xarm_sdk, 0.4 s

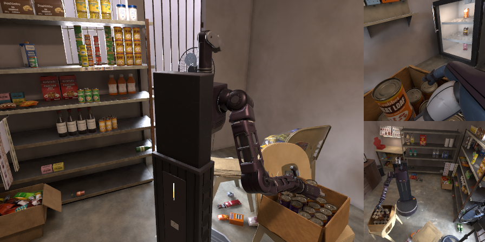R 356 -442 694, 77 13 -62, 16 -99 0, 78, tips 13 -6 105, 20 83 106, 5 85 105, -9 34 55, -18 33 50. Base. Camera -742 -529 1348, 73 61 -30, 64 -77 -1
arm.set_servo_cartesian([355.7, -441.6, 694.4, 179.9, -51.5, 9.3])
arm.set_gripper_position(818)
arm.move_thumb(12.7, -6.2, 104.6)
arm.move_index(19.6, 83.0, 106.3)
arm.move_middle(5.4, 85.1, 105.3)
arm.move_ring(-8.7, 33.5, 55.4)
arm.move_little(-17.8, 32.7, 49.7)
base.move(0.0, 0.0, 0.0)

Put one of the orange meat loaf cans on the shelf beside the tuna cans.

arm.set_servo_cartesian([414.2, -434.6, 680.7, 179.9, -51.6, 11.7])
arm.set_gripper_position(808)
arm.move_thumb(12.8, -3.7, 104.7)
arm.move_index(19.7, 84.2, 105.2)
arm.move_middle(5.4, 82.0, 105.3)
arm.move_ring(-8.8, 33.7, 55.8)
arm.move_little(-17.4, 32.9, 49.6)
